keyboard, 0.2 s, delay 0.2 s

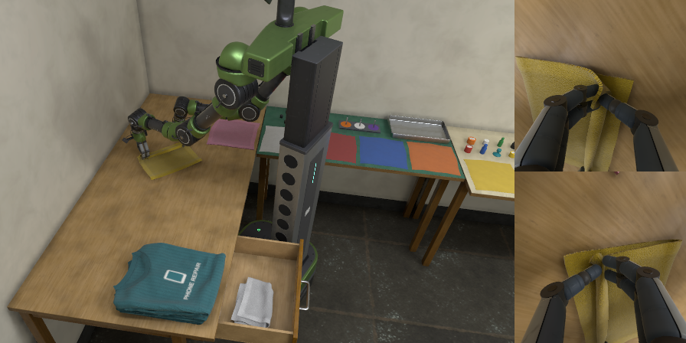R -328 1323 1751, 15 97 -21, 56 -25 -79, 1, tips 0 -7 141, 12 12 146, -12 12 146. L -515 1324 1633, 15 97 -21, -56 26 79, 0, tips 0 5 142, 12 -8 146, -12 -6 144. Base. Camera 2113, 3 65 76, 100 -5 0

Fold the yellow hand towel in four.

R> a2 w3 i2 j1 z29 thumb 0 -5 1 index 0 2 1 middle 0 2 0 L> a2 w2 i2 j1 z26 thumb 0 2 0 index 0 -2 0 middle 0 -2 0
